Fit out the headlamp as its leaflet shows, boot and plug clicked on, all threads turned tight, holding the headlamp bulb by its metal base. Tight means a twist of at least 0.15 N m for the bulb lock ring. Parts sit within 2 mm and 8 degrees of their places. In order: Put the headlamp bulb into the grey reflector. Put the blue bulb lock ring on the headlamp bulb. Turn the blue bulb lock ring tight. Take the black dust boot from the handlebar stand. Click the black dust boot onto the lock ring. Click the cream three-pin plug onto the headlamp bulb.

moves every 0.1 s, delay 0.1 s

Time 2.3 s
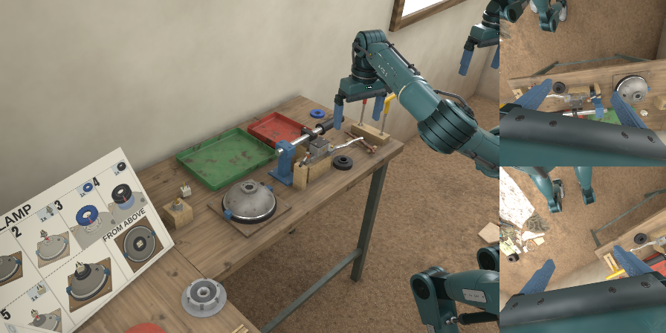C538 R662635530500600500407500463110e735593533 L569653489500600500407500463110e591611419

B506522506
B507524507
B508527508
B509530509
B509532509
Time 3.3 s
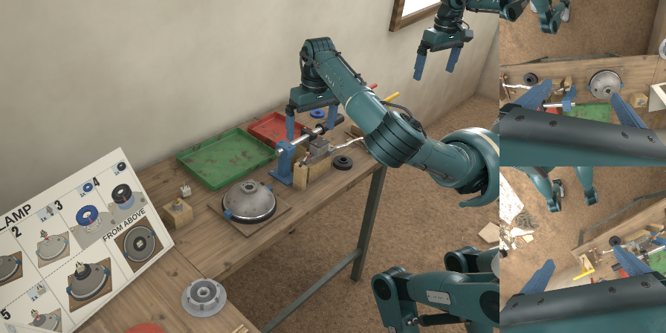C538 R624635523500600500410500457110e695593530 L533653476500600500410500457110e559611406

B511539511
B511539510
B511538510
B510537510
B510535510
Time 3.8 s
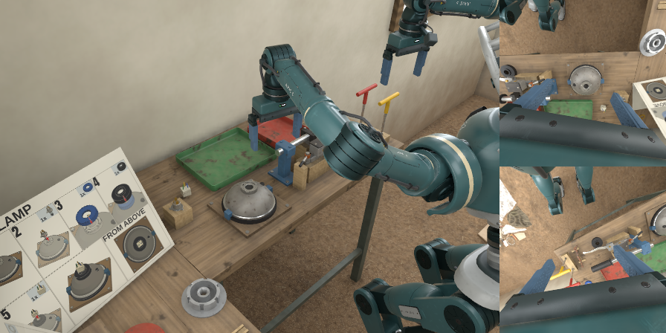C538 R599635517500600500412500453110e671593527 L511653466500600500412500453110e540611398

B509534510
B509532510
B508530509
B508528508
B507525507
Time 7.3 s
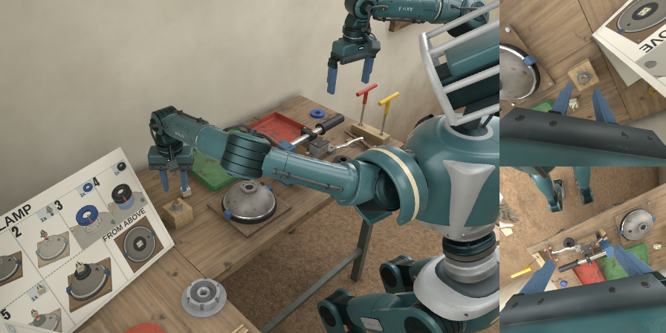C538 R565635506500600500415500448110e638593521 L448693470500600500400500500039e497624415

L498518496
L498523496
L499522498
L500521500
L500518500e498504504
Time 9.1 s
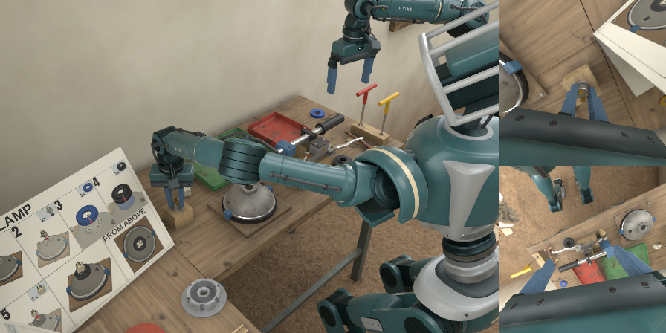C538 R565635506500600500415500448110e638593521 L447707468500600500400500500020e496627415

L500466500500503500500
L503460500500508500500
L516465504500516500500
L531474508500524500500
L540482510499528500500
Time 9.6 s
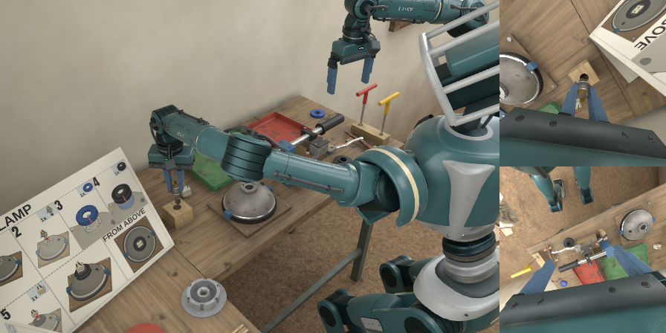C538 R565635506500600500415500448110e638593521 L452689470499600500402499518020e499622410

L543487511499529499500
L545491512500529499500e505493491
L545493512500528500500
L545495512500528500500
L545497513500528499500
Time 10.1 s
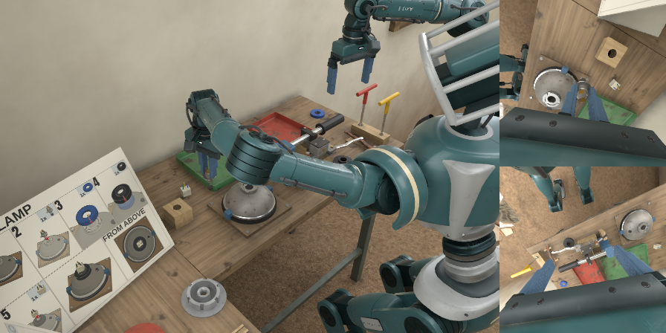C538 R565635506500600500415500448110e638593521 L476683476499600500425499566020e501618405

L544500512500527499500
L542502511500526500500
L533503509500521500500
L522503506500514499500
L511502503500507499500
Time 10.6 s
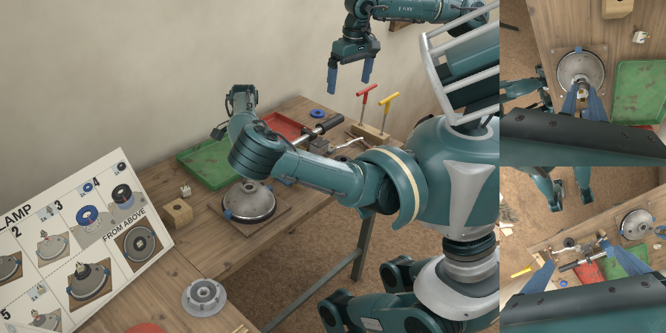C538 R565635506500600500415500448110e638593521 L497683481499600500462500593020e502616407

hold
L500500500
hold
hold
L498508500
L497517501
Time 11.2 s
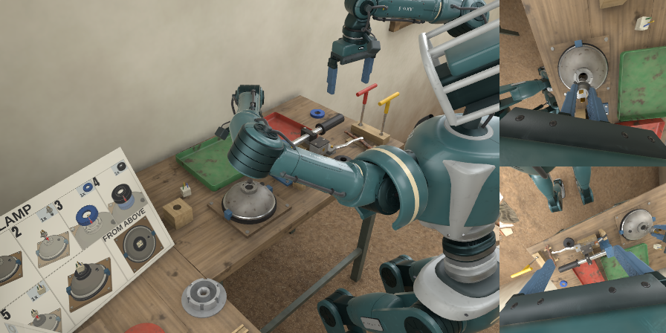C538 R565635506500600500415500448110e638593521 L499685482500600500466500594020e502616408

L498522500
L500523500
L500522500
L500519500
L500514500
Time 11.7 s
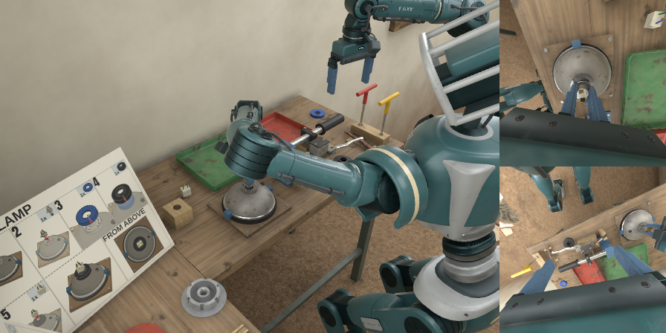C538 R565635506500600500415500448110e638593521 L498697482500600500466500594020e500619410

L500510500
hold
L500503500
hold
hold
L500500500
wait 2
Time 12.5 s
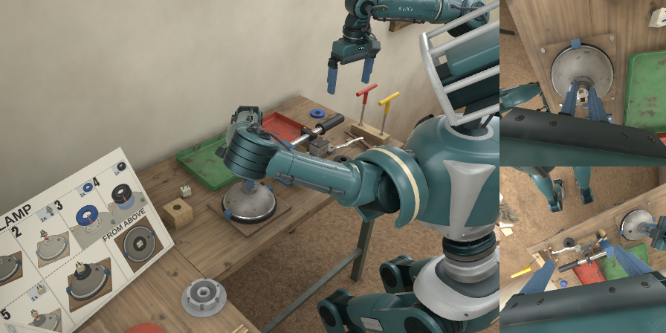C538 R565635506500600500415500448110e638593521 L498699482500600500466500594020e499620410

hold
L500500500500500500514
hold
hold
hold
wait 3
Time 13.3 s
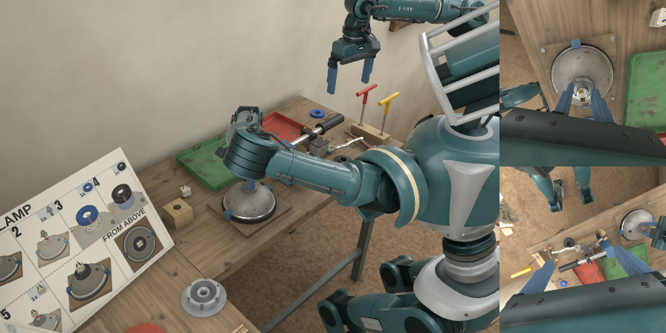C538 R565635506500600500415500448110e638593521 L498699482500600500466500594034e499620410

hold
R507499507500502500463 L500491500
R515498516500505500500 L500481500500499500500
R524497525500507500500 L499468498500497500500
R531497532500509500500e533499515 L496459494500494500500
R534499535500510500500e537500515 L489458484500492500500
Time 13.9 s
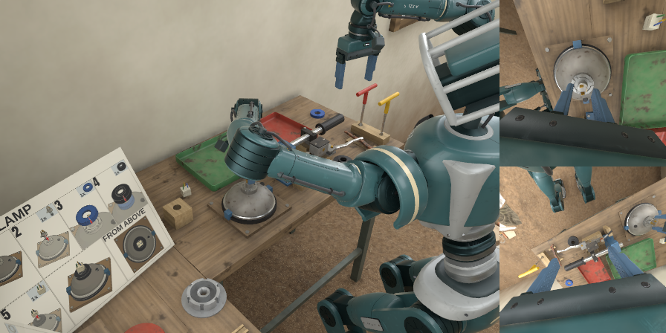C538 R573634514500600500411500455082e649592526 L498688481500600500463500593034e501617407

R535501535500511500500e536503515 L483463475500491500500
R534503536500511500500e535506514 L479467470500491499500
R534505536500511500500e534507513 L477469468499491500500
R534507536500511500500e533509512 L477470467499490500500
R534509536500511499500e532510510 L477470467499490500500
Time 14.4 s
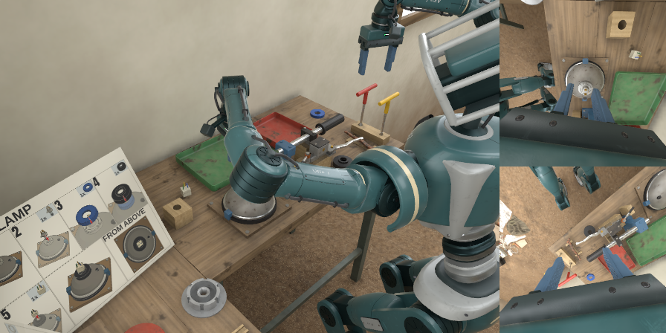C538 R592636534500600500403500474073e669596534 L487669467500600501447499585034e503622392

R534510536500510499500e530512509 L476471467499491500500e506503485
R534510535500510500500e530513508 L478473469499491500500e511490488
R533510534500510500500e528513506 L483479476499493501500e513483491
R531509532500510500500e524512505 L488485483499495501500e512484495
R524507526500508499500 L493492491e507490498
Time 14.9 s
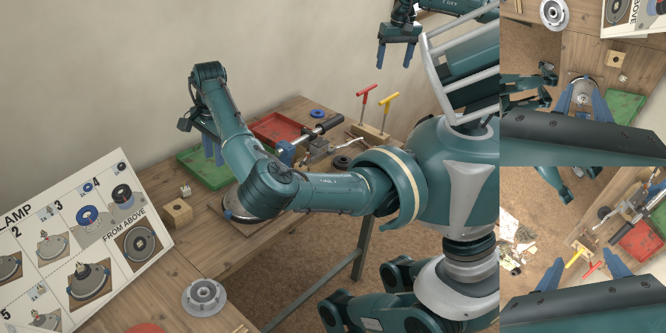C538 R611641553500600500400500494073e685603538 L477655452500600501435499576034e509619386

R516505518500506499500
R508503509
hold
hold
hold
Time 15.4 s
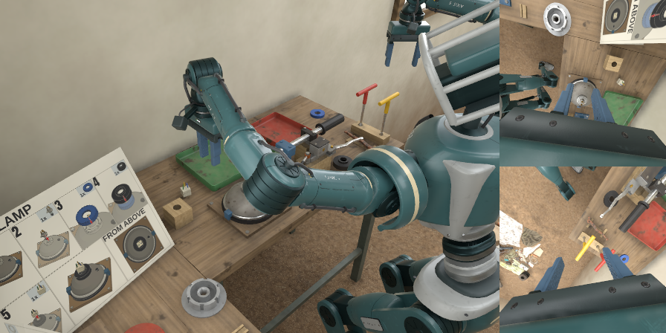C538 R617643559500600500400500501073e688605538 L475654450500600500434500575034e509618386

R500500500
B500500501
B500500507
B500500518
B500500531
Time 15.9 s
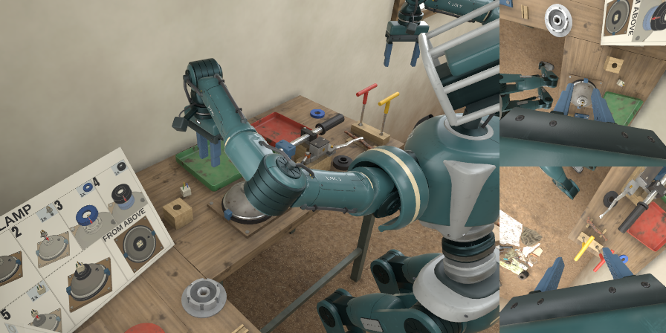C538 R614643559500600500400500499073e685605540 L475654447500600500432500573034e511618383

B500500543
B500500554
B500500563
B500500569
B500500573
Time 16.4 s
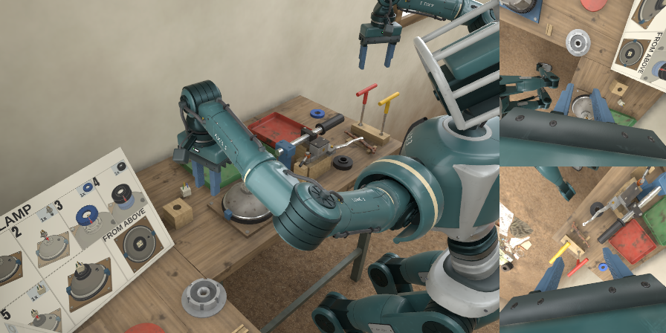C538 R589643554500600500403500478073e663605550 L477654415500600500418500557034e525618361

B500500575
B500500574
B500500571
B500500565
B500500558
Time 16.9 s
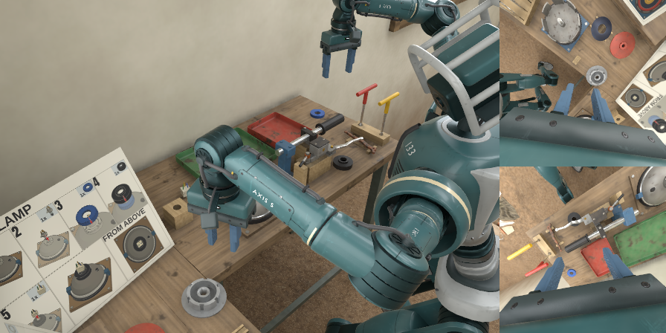C538 R560643540501600500412500452073e632605557 L490654376500600500406500533034e551618337

L500500500 B500500548
B500500537
B500500525
B500500513
hold
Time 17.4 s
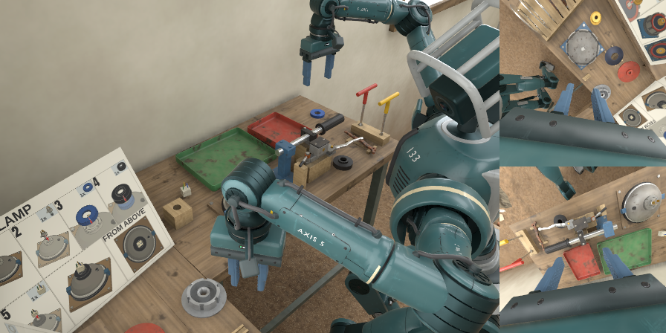C538 R548643532501600500419500441073e617605557 L499654360500600500402500521034e564618328

hold
hold
hold
R502499510500501500500
R505500522500503500500
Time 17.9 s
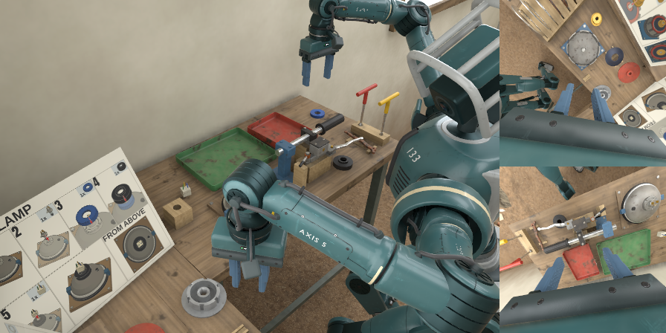C538 R548642533500600500419500442073e618605557 L499654360500600500402500521034e564618328

R508506534500504500500
R509514542500505500500
R509523544500506500500e517517515
R509529542500506500500
R509532539501506500500
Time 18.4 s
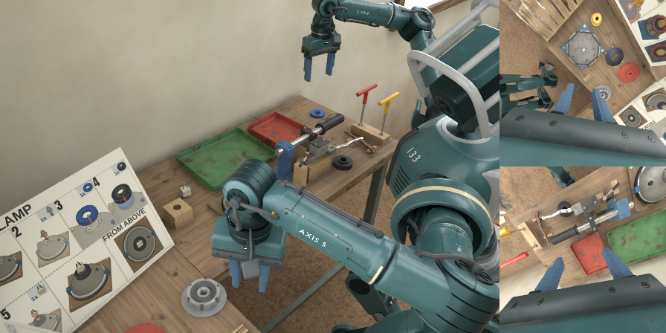C538 R553651554500600499413500450073e626614565 L499654360500600500402500521034e564618328

R508534538501507500500
R508534538500506500500
R508534537500506500500e512518509
R508535537500506500500e510520509
R508534537500506500500e509524509
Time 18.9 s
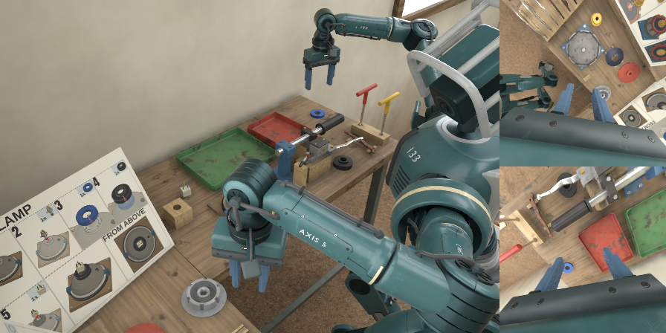C538 R558670575500600499408500461073e633625571 L499654360500600500402500521034e564618328

R509534538501506500500e507524508
R508534538501506500500e506522506
R508534538500506500500
R508535538500507500500
R509534537501507500500
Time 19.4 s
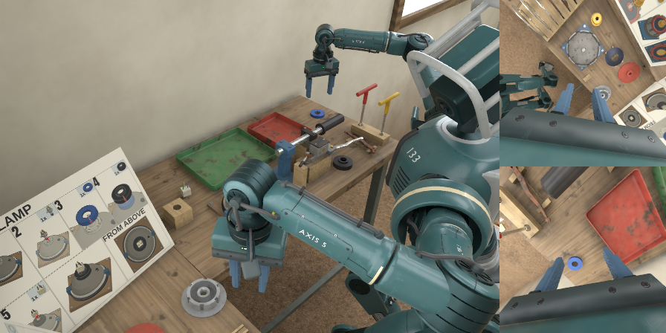C538 R563689596500600499404500472073e635636574 L499654360500600500402500521034e564618328

R509534537501506500500e498516503
R508533537501506501500
R507532535501506501500
R506524528501504500500
R504516519501503500500
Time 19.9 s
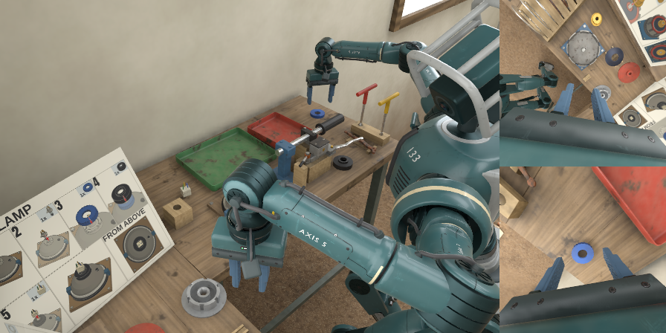C538 R567706615500600500402500482073e631643575 L499654360500600500402500521034e564618328

R501508509
R500502503
R499500500500500500500
hold
R500500500
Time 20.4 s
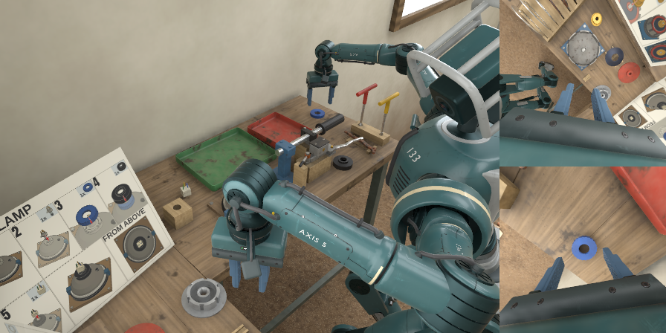C538 R568709617500600500401500484073e630644575 L499654360500600500402500521034e564618328

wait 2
R499507500
R497515500
R497520500
R498520500
R500518500
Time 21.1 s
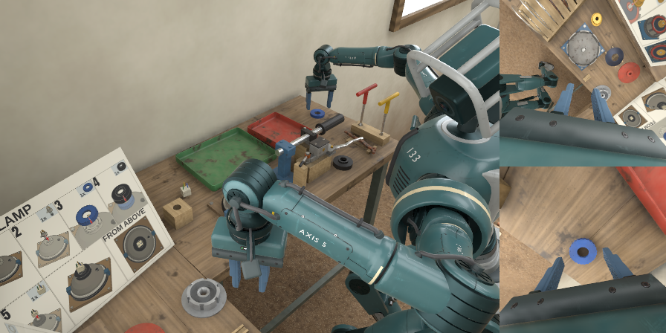C538 R567715617500600500401500483073e628646576 L499654360500600500402500521034e564618328

R500514500
R500508500
hold
hold
R500500500500500500460
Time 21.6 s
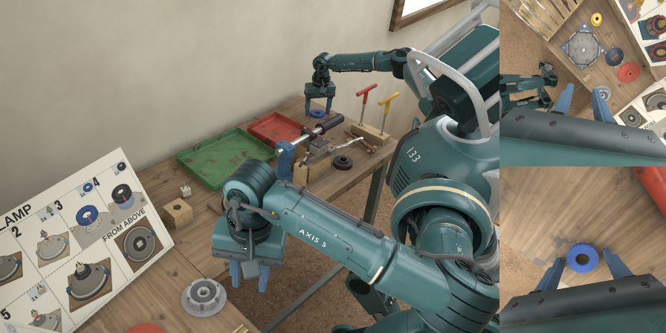C538 R567720617500600500401500484073e627648576 L499654360500600500402500521034e564618328

R500500500500500500460
R500500500500500500460
R500500500500500500460
R500500500500500500460
R500500500500500500490
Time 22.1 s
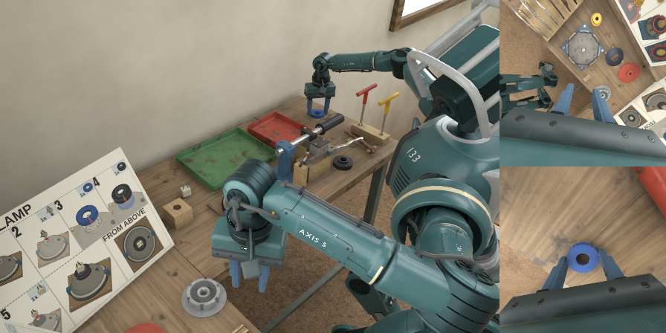C538 R567720617500600500401500484056e627648576 L499654360500600500402500521034e564618328

R500500500500500500490
R500500500500500500490
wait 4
R500490499500498500500
R498479495500495500500
R491474481500491500500
R483476466500488500500e503487499
R479479457500487500500
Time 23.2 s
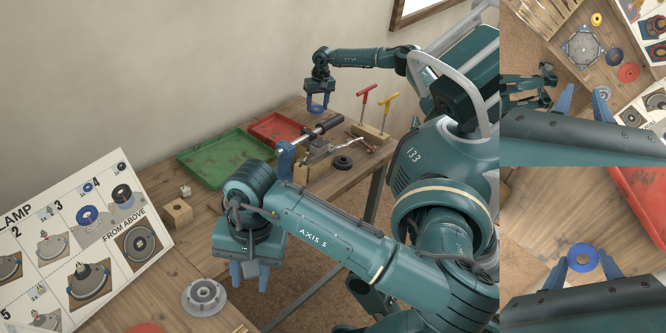C538 R563710609500600500404500471056e630644575 L499654360500600500402500521034e564618328

R478481454499486500500
R478483454499486500500
R477483455500486500500
R477483454500486499500
R477483454499486500500e482487495
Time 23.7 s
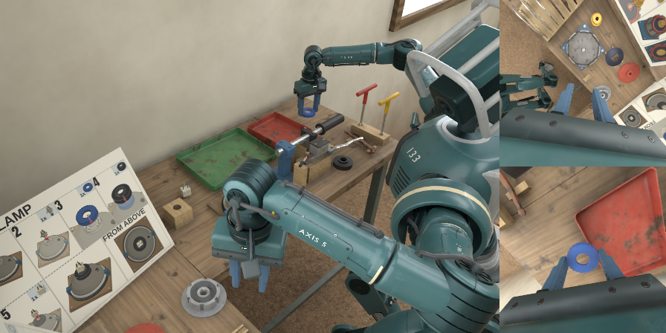C538 R550700584500600501415500447056e625639574 L499654360500600500402500521034e564618328

R478483454499486500500e481487494
R478483454500486500500e477486492
R477484455500486500500
R477483455499486500500
R478483454499486500500
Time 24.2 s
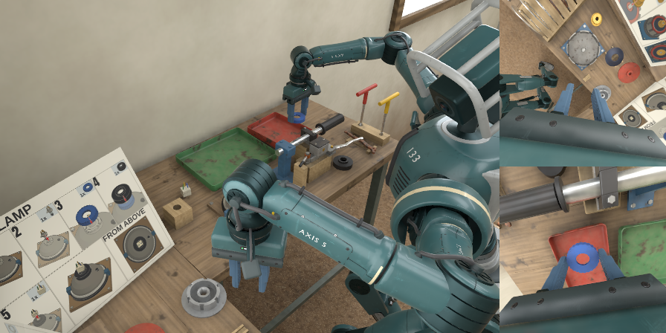C538 R538691559500600500432500427056e612632570 L499654360500600500402500521034e564618328

R478483454500486500500
R477483455500486500500e471487483
R477484454500486500500e470487480
R477486453500486501500e470489478
R477490453500487501500e470491476
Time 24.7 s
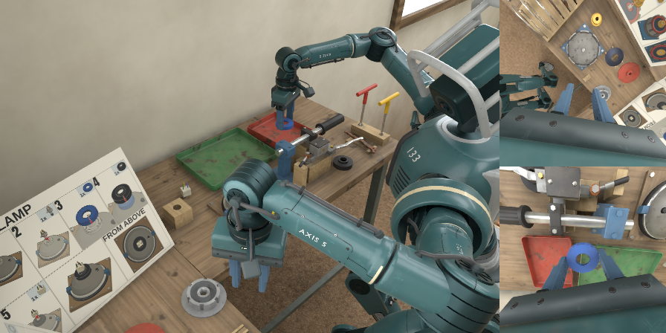C538 R525683534500600501454501411056e596625560 L499654360500600500402500521034e564618328

R476493453499487500500
R476498453499486500500
R477503453500486500500
R477506453500486501500
R476509453500486501500
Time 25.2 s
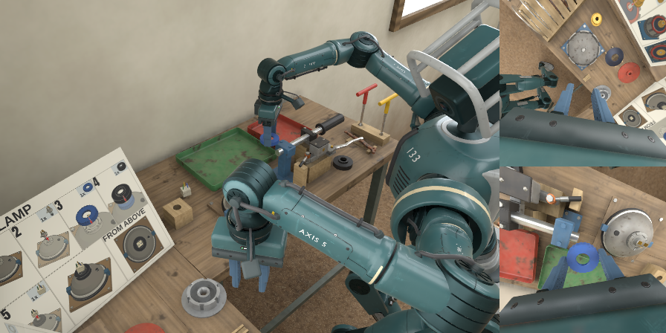C538 R512682508500600500479500402056e578625544 L499654360500600500402500521034e564618328

R477512453500486500500e472507463
R477513454500486500500e474508460
R478513457500487501500
R483511465500490501500
R488507476500493501500
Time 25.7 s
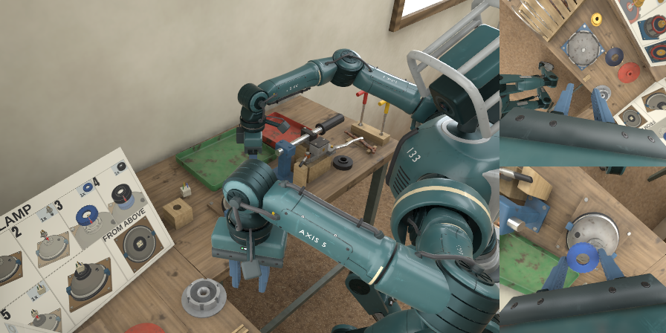C538 R500689484501600500503500400056e564631524 L499654360500600500402500521034e564618328

R494503489
R498501497
R500500500
hold
hold
hold
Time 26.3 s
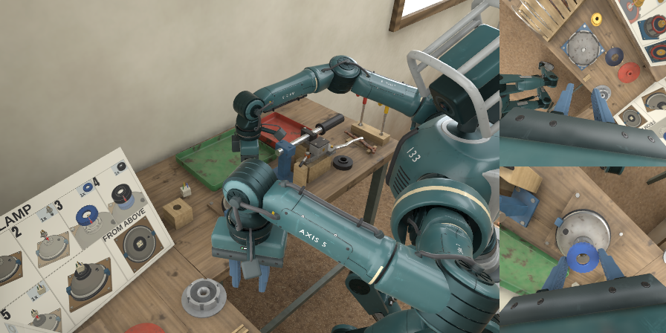C538 R499690481500600500506500400056e563632521 L499654360500600500402500521034e564618328

hold
R501508500
R502517499
R502521499
R500519500500499500500
R500515500
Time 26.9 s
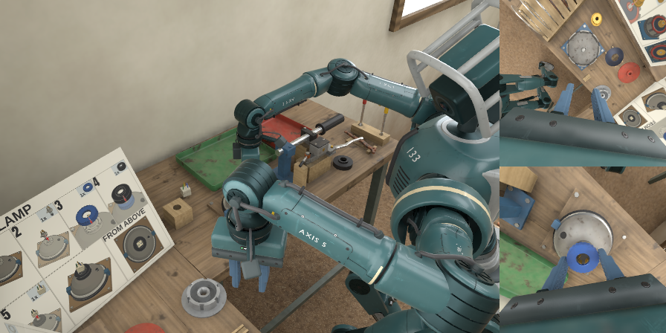C538 R499698481500600500506500400056e562635522 L499654360500600500402500521034e564618328

R500511500
R500505500
hold
hold
R500501501
hold
R500502501
hold
R500500500
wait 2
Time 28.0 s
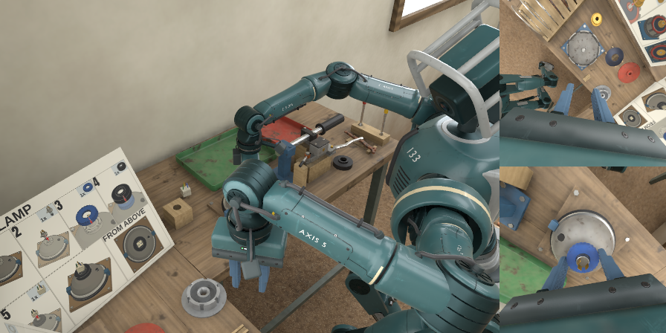C538 R499700481500600500506500400056e562637522 L499654360500600500402500521034e564618328

R500500501
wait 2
R500500501500522500500
R500500501500543500500
R500500501501551500500
R500500501500552500500
R500500501500552500500
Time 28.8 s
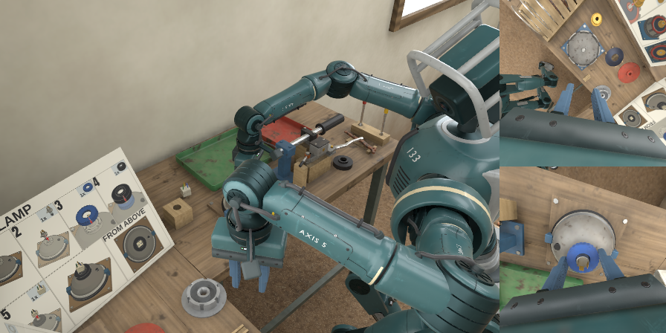C538 R499700481500600500449500414056e562635522 L499654360500600500402500521034e564618328

R500500502500552500500e501491497
R500500502500552500500
R501500502500552499500
R501500502500552499500
R501500502500552499500
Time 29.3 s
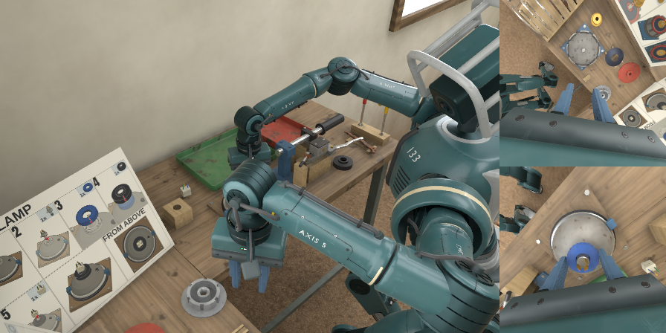C538 R499701481500600499400500493056e563632520 L499654360500600500402500521034e564618328

R501500502500552499500
R501500502500552499500
R502500502500552499500e502489494
R502500502500552499500
R502500502500552499500
